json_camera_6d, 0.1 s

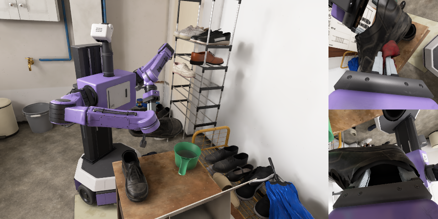R -107 83 981, -21 17 96, -97 4 -22, 77. L -65 29 1041, 5 98 -18, -59 18 79, 10. Base. Camera 1277, 6 -90 -43
{"right": {"position": [-0.107, 0.083, 0.981], "rotation": [0.074, 0.985, -0.157, -0.975, 0.038, -0.220], "gripper": 0.077}, "left": {"position": [-0.065, 0.029, 1.041], "rotation": [-0.808, -0.066, -0.585, -0.587, 0.176, 0.790], "gripper": 0.010}, "base": [0.000, 0.000, 0.000]}

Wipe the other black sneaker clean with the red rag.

{"right": {"position": [-0.107, 0.080, 0.981], "rotation": [0.086, 0.985, -0.147, -0.976, 0.054, -0.212], "gripper": 0.094}, "left": {"position": [-0.144, 0.036, 1.021], "rotation": [-0.810, -0.074, -0.582, -0.585, 0.180, 0.791], "gripper": 0.006}, "base": [0.000, 0.000, 0.000]}
